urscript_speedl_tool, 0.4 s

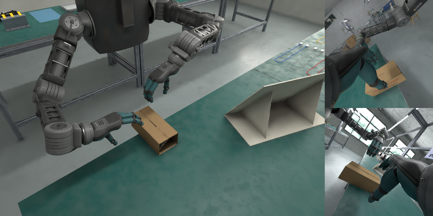R -119 564 527, 49 81 32, 68 -58 44, 96, tips 15 -10 123, 21 103 125, 4 103 125, -12 105 122. L -17 529 691, -11 99 -8, 78 14 61, 70, tips 15 -4 124, 21 -89 126, 4 -89 125, -12 -89 122. Base. Camera 1492, 1 66 75, 100 -1 0

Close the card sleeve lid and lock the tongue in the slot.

speedl(in_tool([0.007, -0.008, -0.028, 0.00, -0.01, 0.00]), a=5) # right
rq_move(1) # right
set_thumb([0.000, 0.000, 0.000]) # right
set_index([0.000, 0.000, 0.000]) # right
set_middle([0.000, 0.000, 0.000]) # right
set_ring([0.000, 0.000, 0.000]) # right
speedl(in_tool([0.006, 0.010, -0.012, 0.00, 0.00, 0.00]), a=5) # left
rq_move(69) # left
set_thumb([0.000, 0.000, 0.000]) # left
set_index([0.000, 0.000, 0.000]) # left
set_middle([0.000, 0.000, 0.000]) # left
set_ring([0.000, 0.000, 0.000]) # left
set_base([0.000, 0.000, 0.000])
